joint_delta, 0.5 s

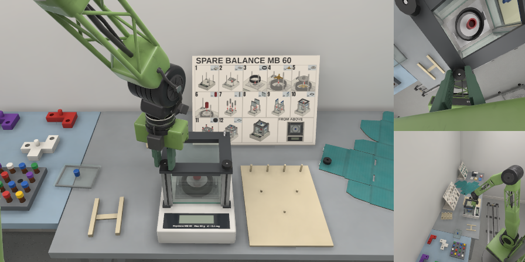R joints -4 14 132 0 35 165, 565 32 202, 0 0 -100, 31 -95 0, 24. Torso joints 577. Base. Camera 130 -398 814, 61 47 -64, 60 -80 -1

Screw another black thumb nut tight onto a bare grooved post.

R499501500499500290515 B500500500
